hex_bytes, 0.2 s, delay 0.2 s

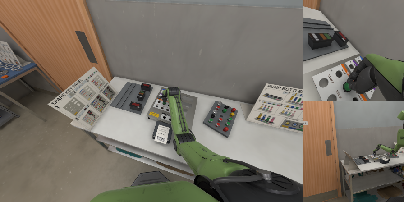R 107 626 533, 0 100 0, -7 0 100, 0, tips 15 41 124, 24 49 125, 6 49 124, -10 41 61. Base. Camera 721, 0 76 65, 100 0 0

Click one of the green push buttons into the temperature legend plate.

6C277A74D82282592AE167F471282B8188D981980E8E281F8007F2826800800800
